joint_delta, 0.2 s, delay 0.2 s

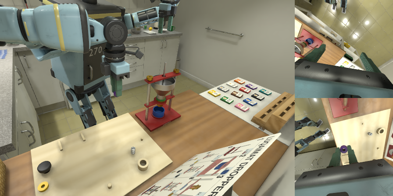R joints 130 55 -110 114 -75 86 -10, 417 -271 193, 0 0 -100, 91 -41 0, 22. L joints 121 40 -71 105 113 -115 73, 389 190 349, 0 0 -100, 0 100 0, 110. Torso joints 493. Base. Camera 730 -638 488, -37 74 -56, 87 49 6

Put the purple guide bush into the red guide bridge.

R532357533360576534501494 L503500502500502498501500 T499 B500500500
